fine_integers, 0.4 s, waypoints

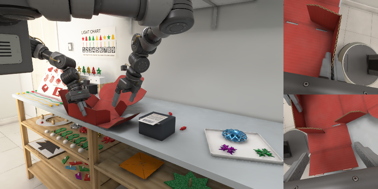R 521 -189 920, 5 44 -90, 99 -13 -1, 104. L 451 -6 847, -8 -54 -84, -99 12 1, 3. Base. Camera -158 -708 1149, 83 51 -22, 52 -85 1
52061,-18941,91995,-20998,-18353,-4786,10405,45085,-572,84687,17649,-19794,5143,270,0,0,0

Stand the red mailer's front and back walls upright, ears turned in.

56709,-10444,95096,-18635,-14564,-7764,10998,45106,-604,84645,17665,-19752,5087,50,-3,-4,0
